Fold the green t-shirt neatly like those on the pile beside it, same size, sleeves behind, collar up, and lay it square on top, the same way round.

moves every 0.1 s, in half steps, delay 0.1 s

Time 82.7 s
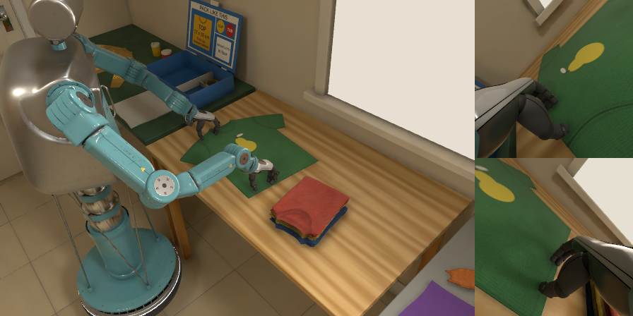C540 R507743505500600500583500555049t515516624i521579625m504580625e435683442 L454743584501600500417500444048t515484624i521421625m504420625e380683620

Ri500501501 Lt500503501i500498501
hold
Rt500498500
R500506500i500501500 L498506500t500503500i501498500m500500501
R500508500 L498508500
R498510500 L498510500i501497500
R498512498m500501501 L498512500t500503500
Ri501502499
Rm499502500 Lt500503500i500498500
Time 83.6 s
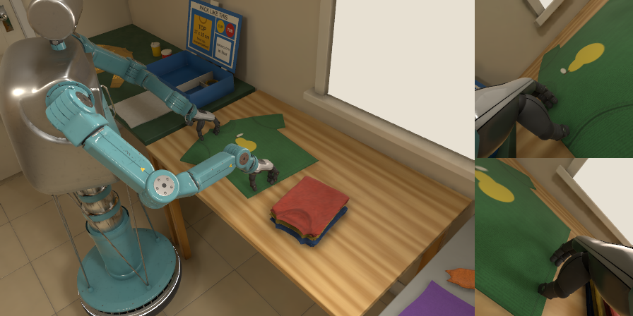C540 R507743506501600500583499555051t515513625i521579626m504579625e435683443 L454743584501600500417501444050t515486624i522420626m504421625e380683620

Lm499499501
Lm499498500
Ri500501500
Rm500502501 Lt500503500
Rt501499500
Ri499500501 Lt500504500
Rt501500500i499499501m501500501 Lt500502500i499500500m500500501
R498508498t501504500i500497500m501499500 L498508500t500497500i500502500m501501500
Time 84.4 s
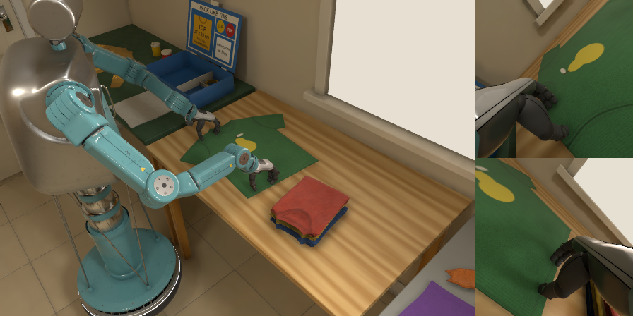C540 R507743506501600500583499556052t515514624i521581625m504580625e435683443 L454743584501600500417501444051t515486624i521420625m504420625e380683620

R498506498t501511499i500493499m500497499 L498506500t501490499i500506499m501503499
Rt501521497i500487498m500493499 Lt502481497i500512498m501506499
R500506500t502526494i499483497m500490498 Lt502475494i500517497m500509498
Rt502521495i499486498m500490499 Lt502478495i499516498m500509499
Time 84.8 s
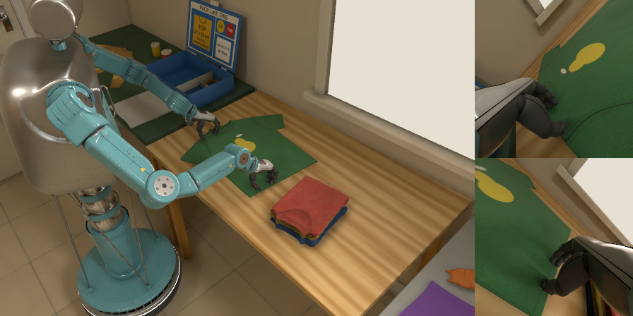C540 R507743505500600500583500555032t516526623i521572624m504575624e435683442 L454743584501600500417501444033t516474623i521427624m505424624e380683620

Rt501510497m500492499 L498504500t501487497m500508499
Rt499500501i500498500m500496500 Lt500499501i500503500m500504501
Rt499495503i501501501m500499501 Lt499505502i500499500m500501501
Rt498489504i501506502m500503502 Lt498512504i501494502m500497502
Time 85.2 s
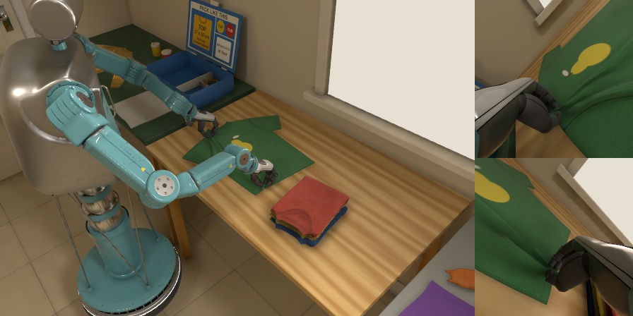C540 R507743506500600500583500555011t517539621i520562623m504566623e435684443 L454743584501600500417500444010t517461620i521438623m504433623e380683620

Rt499485504i501509502m500505502 Lt498516504i501491502m500495502
Rt499485503i500509502m500506502 Lt499515503i501491502m500495502
Rt499487501i500508501m500506501 Lt499511502i500491502m500495502
Rt499489501i500506501 Lt500508501i500493501m499495501
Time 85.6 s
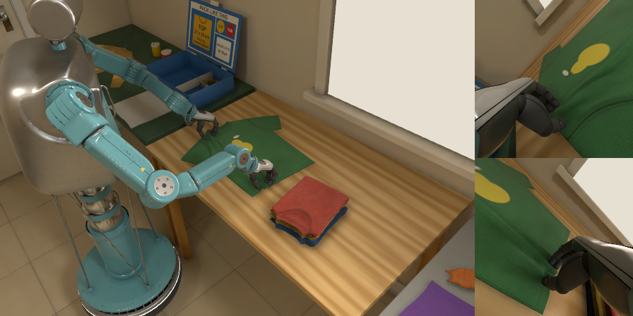C540 R507743506501600500583499555029t515526624i521570625m504570625e435683443 L454743584501600500417500444029t515475624i521431625m504430625e380683620

Rm500504501 Li500494501
Rt500497501i500501501m500501501 Lt500502501i500497501m499498501
Rt501505499i500498499 Lt500497500i500500501
Rt501512498i500494499m500497499 Lt501491499i500504500m500502500
Rt501517497i500490498m500495499 Lt501487497i500508498m501504499
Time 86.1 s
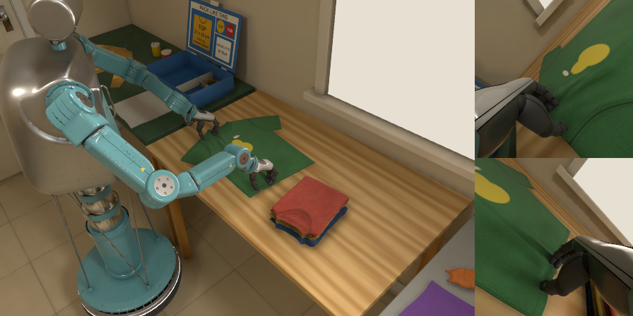C540 R507743506500600500583500555038t515520625i521573626m504573625e435683443 L454743584501600500417501444036t515479625i521428626m504428626e380683620

Rt501516496i500491498m500495498 Lt501488498m501505499
Rt502519495i499488497m500493499 Lt501490498i500508498m500505499
Rt501513496m500494499
Lt501490497i500507498m500505499
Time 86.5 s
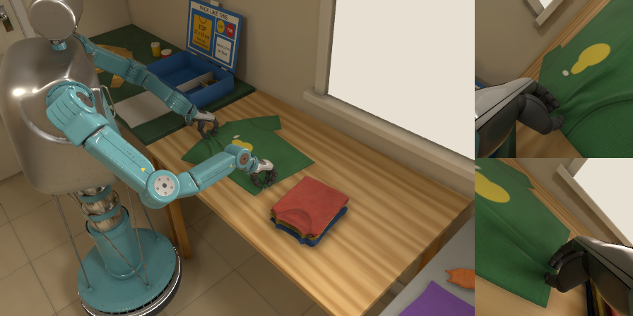C540 R507743506500600500583500555007t517541620i521561623m504566623e435684443 L454743584501600500417501444015t516465622i521436624m504433624e380683620

Rt500504499i500495499m500497500
Lt500490496i499507498m500505499
Rm500498500 Lt500493498i499506499
Rt500506499i500493499m500497500 Lt500490496i499508498m500504499
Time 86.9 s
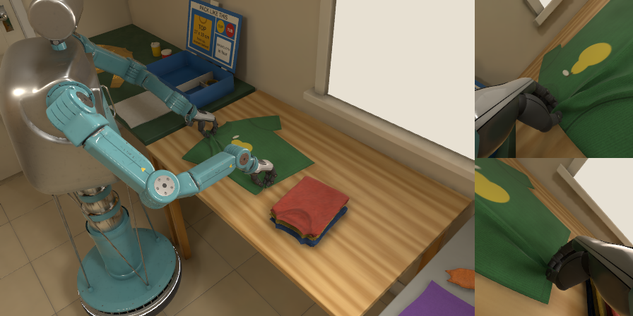C540 R507743506500600500583500555003t517543620i520559623m504562623e435684443 L454743584500600500417500444003t517458620i521441623m504438623e380683620

Rt500507498i500493498m500497500 Lt501489496i500509498m500504499
Rt501512495i500489496m500495499 Lt501485494i500512496m500506499
Rt501514495i500488496m500494499 Lt502484493m500506499
Rt501516493i499486495m500493498 Lt502481491i499515494m501507498
Rt501518492 Lt502480490i499516494m501507497
Rt502521490i499483493m501492497 Lt502478489i499517493m500507497
Ri500482493m501492497 Lm500507497
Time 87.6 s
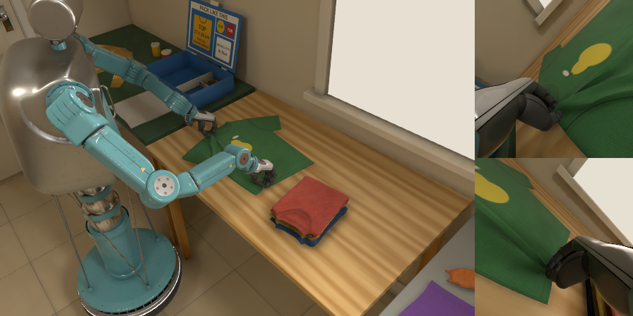C540 R507743506500600500583500555001t517543621i520559624m504559624e435683443 L454743584501600500417500444001t517458621i520442624m505442623e380683620

Rt502522489i500481492m501491497 Lt502477489i500518493m500507497
Rt502523488m500491496
Ri497481492m500491496 Lm500508497
Rt501524488m500491496 Lt503476488i500519492
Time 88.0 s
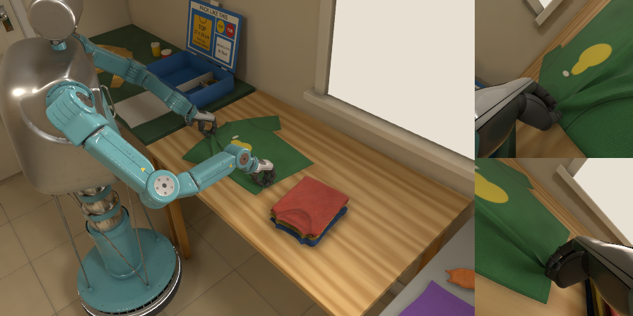C540 R507743505500600500583500555000t518543622i524558624m504558624e435683443 L454743584501600500417500444000t517457621i520442624m504442623e380683620

hold
Ri498480491 Lm501508497
Rt502525487
Rm501491496
Lt503475488
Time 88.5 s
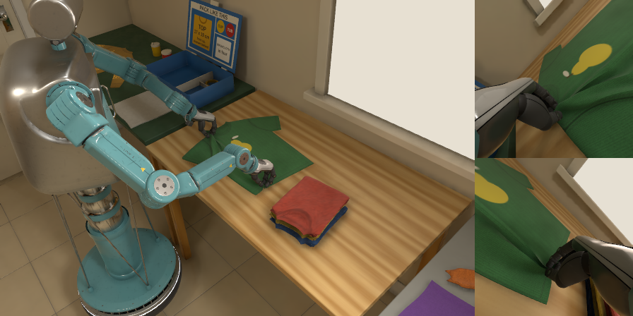C540 R507743506500600500583500555000t518543622i524557625m504557624e435683443 L454743584501600500417500444000t516458622i520442624m504443624e380683620

Li500520492
Lm500508496
R498500500 L500498500m500509496
R498492500 L498492502t504474487
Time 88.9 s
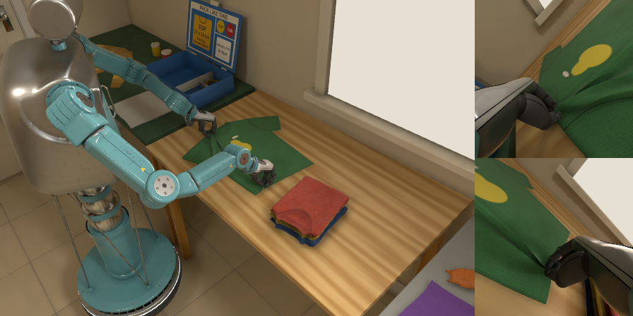C540 R507743505500600500583500555000t519543622i524557625m505556624e435683442 L454743584501600500417500444000t515458622i516442625m504443624e380683620

R500482500 L500482502i503521491e507488508
R500474500 L502474500
R500468500 L502468500m501509496
R502466500 L500466500t500472486i492518492
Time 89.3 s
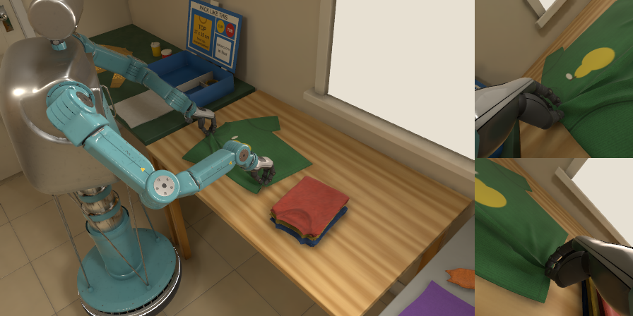C540 R506739505500600500583500555000t519544622i525557625m505553623e435683441 L454739584500600500417500444000t520459623i529445624m503444624e381681621

R502466500t501525487 L500466500i491515493m501509496
R500466500m500495498 L500466502t505480490i493516493
R500466500i495480491 L500468502i498519491
R500470500 L500470500
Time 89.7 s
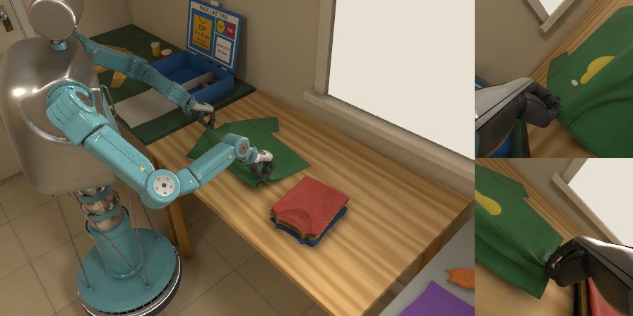C540 R507731505500600500583500555000t519544622i525557625m504552622e437680439 L454731584500600500417500444000t512450620i524445625m504447623e382678623

R500474500 L500474500t506480489m501507497
R500478500t501525487i495479491 L500478500t506480489
R500486500 L500486500
Rt501525487m500495498
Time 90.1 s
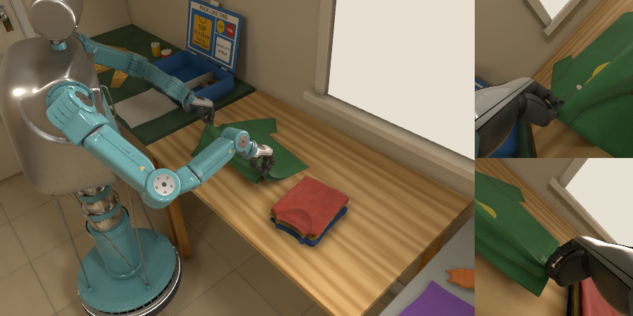C540 R507726505500600500583500555000t517554618i526550623m505550621e437679438 L454726584500600500417500444000t513449620i524445625m504447623e382677624

Rt502515492i494487494
Rt502511494i495492496
Rt499483509i497507505m500503504
Rt500485509i498504504m500501504
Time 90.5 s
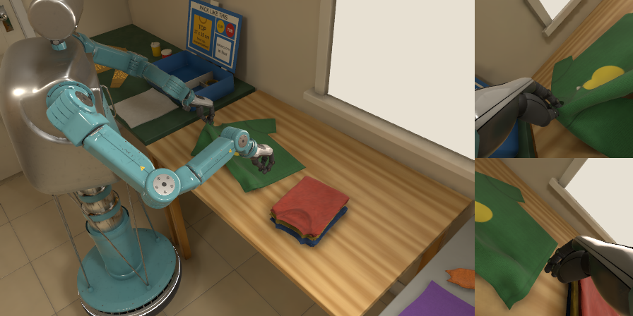C540 R507726505500600500583500555000t513558616i520547622m504550623e437679438 L454726584500600500417500444000t513449620i524445625m504447623e382677624

Rt502485508
Rt502496502i499494497m501498499
Rt502496502i499493497m501498499
Rt501491503i500497499m501500500
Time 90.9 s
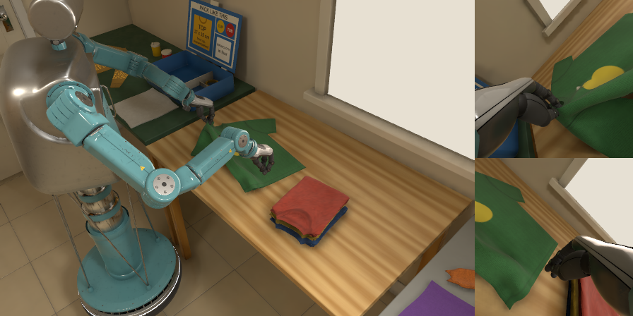C540 R507726505500600500583500555000t514557619i522550625m504549624e437679438 L454726584500600500417500444000t513449620i524445625m504447623e382677624

R502500502t500489503i501499500m500500501
R506500506t499487503i501501501m500502501 L498508498
R513500511t498484503i501503501m499504501 L496516496
R517500515t498479504i501510503m499510502 L492524495
R521500519500502500500t498482504i502507501m499508502 L491526493
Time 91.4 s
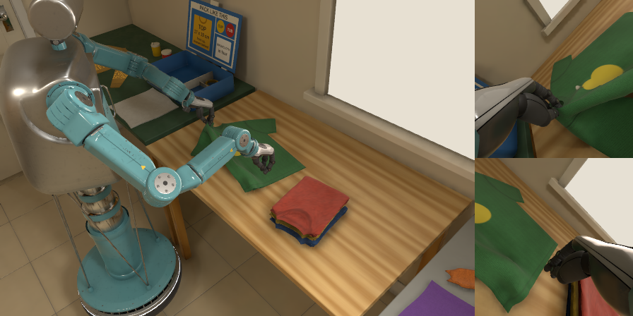C540 R508726507500600500583500555000t514555617i523550626m504548624e438679440 L453728584500600500417500444000t513449620i524445625m504447623e382678624

R523500520t497478505i502512503m499513503 L489530493e496508496
R526500522500502500500t498483504i502510502m499508502 L489532493
R528500524500502500500t498480503i501512502m499510501 L490532495
R530500526t500494501i500503501m501503500 L490530495
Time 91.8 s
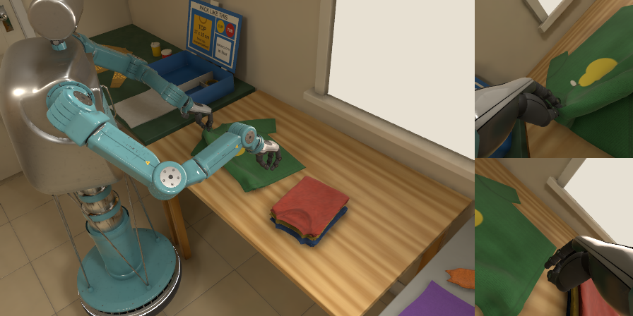C540 R513726511500600500584500554006t512538620i525559628m503558626e441678446 L451734582500600500417500444000t513449620i524445625m504447623e381680623

R532498526500502500500t501491502i500508500m501508500 L490526495
R532498528500504498500t501497502i499504500m501503500 L494520496i495519491
R530500526t502493502i499507499m501507500 L496512498t505488494i496514494m501504498
R530502526500502500500t501499501i498501499m500501500 L498504498t503503501i497505498m500499501
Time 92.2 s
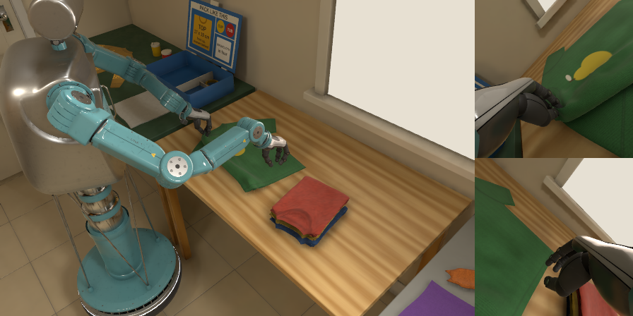C540 R520726517500600500585500553023t513528622i525566628m503565626e446676458 L449740581500600500417500444000t513449620i525446625m504447623e379683621

R530500524500502500500t501494501i498505499m500506500 Lt502519504i498493500m500490502
R528500524t501499501i498501499m500502500 Lt503516505i498497501m500495502
R525500520500502498500t501494501i499507499m500507500 Lt504523504i497491500m500490501
R523500520t501499501i499501499m501501500 Lt502510502i497496501m501495501
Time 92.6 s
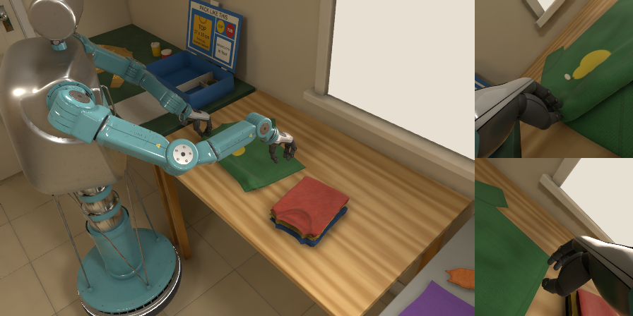C540 R526726522499600500586500552031t514524623i522570627m504569626e448673465 L449740581500600500417500444005t514461623i523441625m504442625e379683621

R519500517500502500500t501494501i499506499m500506500 Lt500508500i499493500m501490500
R515498515t501492500i499508499m500508499 Lt500508500i500490500m501485500
Lt500510499i501486499m500482499
R504500502 Li500487499m500484499
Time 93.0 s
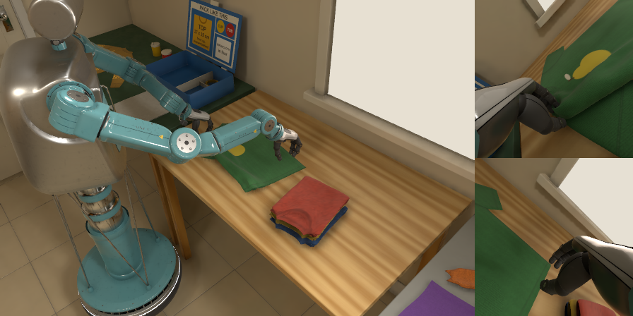C540 R530726525499600500586501551042t515519625i521575626m504575626e450669473 L449740581500600500417500444026t515474625i521433626m505432625e379683621

Li500491499m500489499
Rt500499500 Li500495499m500495500
Lm500499500
Li500501500m500502501
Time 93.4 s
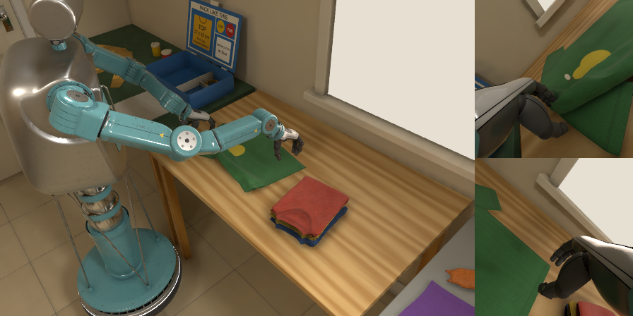C540 R530726526500600500586500551051t515514624i521580625m504580625e450669473 L449740581500600500417500444048t515481624i521419625m504416624e379683621

Li500502501m500504501
Rt500499500i500501500m500501500 L500494500t500498500i500500501m500498501
R500502500 L500474500t500502501i500500501m500500501
R500504500t500497500i500503500m500503500 L500454500t500506500i500498500
